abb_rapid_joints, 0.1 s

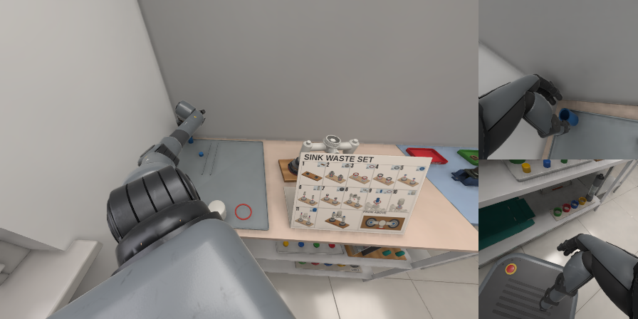R joints -14 13 -33 52 -148 16 -162, 190 -65 478, -37 37 -85, 90 -9 -43, 96, tips 17 -13 122, 29 106 123, 6 107 125, -18 107 121. L joints 0 59 20 51 24 -61 58, 311 872 899, 1 1 -100, 2 -100 -1, 46, tips 17 -16 123, 26 -78 125, 6 -78 125, -13 -40 67. Torso joints 709. Base. Head 54 46. Camera 97 65 1465, 41 56 -72, 81 -59 0
T_ROB_R: MoveAbsJ [-14.2,12.7,-32.7,51.9,-148.2,15.7,-162.4], vmax, fine, tool0;
T_ROB_R: g_MoveTo 96.0;
T_ROB_R: Set_thumb [16.9,-12.7,121.9];
T_ROB_R: Set_index [29.1,106.0,123.5];
T_ROB_R: Set_middle [5.6,107.1,124.6];
T_ROB_R: Set_ring [-18.0,106.9,121.0];
T_ROB_L: MoveAbsJ [-0.2,59.3,19.7,50.7,24.0,-60.6,58.0], vmax, fine, tool0;
T_ROB_L: g_MoveTo 46.1;
T_ROB_L: Set_thumb [16.7,-15.6,123.3];
T_ROB_L: Set_index [26.4,-78.2,124.6];
T_ROB_L: Set_middle [5.6,-78.2,124.7];
T_ROB_L: Set_ring [-13.1,-40.4,67.1];
Set_torso [708.5];
Set_base [0.0,0.0,0.0];
Set_head [54.0,45.8];

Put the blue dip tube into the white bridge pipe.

T_ROB_R: Set_thumb [16.8,-12.7,121.9];
T_ROB_R: Set_index [29.1,105.9,123.5];
T_ROB_R: Set_middle [5.6,107.0,124.6];
T_ROB_R: Set_ring [-18.0,106.8,121.1];
T_ROB_L: MoveAbsJ [0.4,58.2,18.6,48.6,23.2,-58.3,58.4], vmax, fine, tool0;
T_ROB_L: g_MoveTo 46.0;
T_ROB_L: Set_thumb [16.8,-15.8,123.3];
T_ROB_L: Set_index [26.3,-78.1,124.3];
T_ROB_L: Set_middle [5.6,-77.6,125.2];
T_ROB_L: Set_ring [-13.1,-40.4,67.2];
Set_head [53.9,45.8];
